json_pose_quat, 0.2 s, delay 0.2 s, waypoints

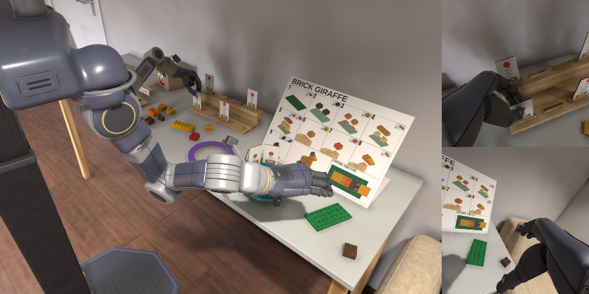R 399 -469 198, 49 -4 -87, 77 -45 45, 96, tips 15 -12 123, 21 106 124, 4 106 125, -13 107 122, -28 104 102. L 624 306 94, 17 -42 -89, -97 -22 -9, 9, tips 15 -35 124, 24 -60 125, 6 -58 125, -10 -40 66, -21 -39 60. Camera -80 -779 710, 50 64 -58, 79 -61 1
{"right": {"position": [0.399, -0.469, 0.198], "rotation": [0.150, 0.826, 0.504, 0.205], "gripper": 0.096, "thumb": [0.015, -0.012, 0.123], "index": [0.021, 0.106, 0.124], "middle": [0.004, 0.106, 0.125], "ring": [-0.013, 0.107, 0.122], "little": [-0.028, 0.104, 0.102]}, "left": {"position": [0.624, 0.306, 0.094], "rotation": [0.110, 0.752, -0.616, 0.205], "gripper": 0.009, "thumb": [0.015, -0.035, 0.124], "index": [0.024, -0.060, 0.125], "middle": [0.006, -0.058, 0.125], "ring": [-0.010, -0.040, 0.066], "little": [-0.021, -0.039, 0.060]}}

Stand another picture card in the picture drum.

{"right": {"position": [0.400, -0.469, 0.198]}, "left": {"position": [0.624, 0.305, 0.090], "gripper": 0.000, "thumb": [0.015, -0.042, 0.124], "index": [0.024, -0.055, 0.125], "middle": [0.006, -0.052, 0.125], "little": [-0.021, -0.039, 0.059]}}
